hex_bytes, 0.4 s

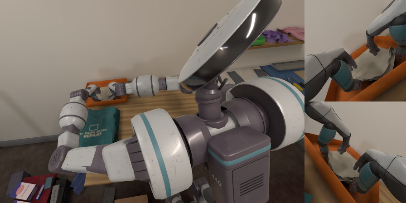R -361 841 948, -17 94 29, -50 -33 80, 48, tips 22 23 153, 30 92 154, 6 92 155. L -499 839 931, 0 95 33, 0 33 -95, 48, tips 21 -24 153, 30 -92 155, 6 -92 154. Base. Camera 1660, -5 71 71, 100 6 0

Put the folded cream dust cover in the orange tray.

7967987B88947EF83A98180080080080080080080080080072D8457C276D80880D987800800800800800800800800800800800800
